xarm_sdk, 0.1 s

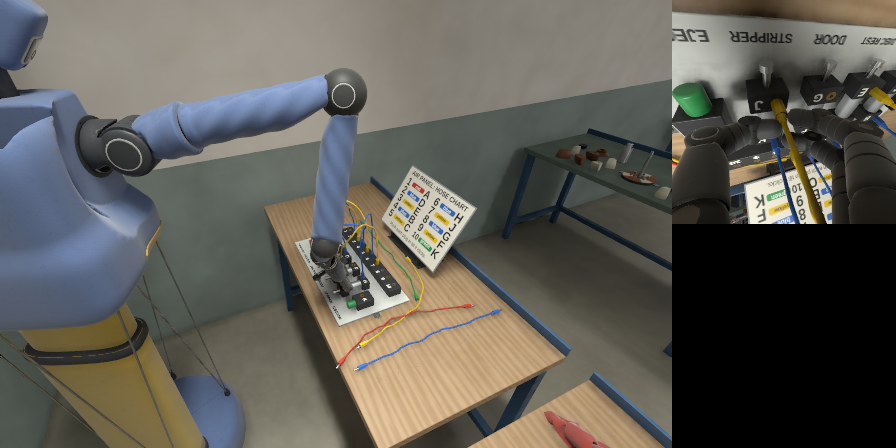R 161 -799 922, 43 -31 -85, 88 37 31, 2, tips 0 -14 157, 15 13 159, -15 8 157. Base. Camera -802 -739 1847, 82 -3 -57, -5 -100 -2
arm.set_servo_cartesian([161.3, -798.6, 921.5, 159.9, 25.8, 103.9])
arm.set_gripper_position(9)
arm.move_thumb(0.0, -13.6, 156.9)
arm.move_index(15.2, 13.1, 158.9)
arm.move_middle(-15.2, 7.8, 157.3)
base.move(0.0, 0.0, 0.0)

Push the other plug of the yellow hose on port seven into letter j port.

arm.set_servo_cartesian([160.7, -798.3, 919.1, 159.9, 26.1, 104.0])
arm.set_gripper_position(179)
arm.move_thumb(0.0, -30.6, 160.2)
arm.move_index(15.2, 26.9, 160.5)
arm.move_middle(-15.2, 22.7, 159.9)
base.move(0.0, 0.1, 0.0)
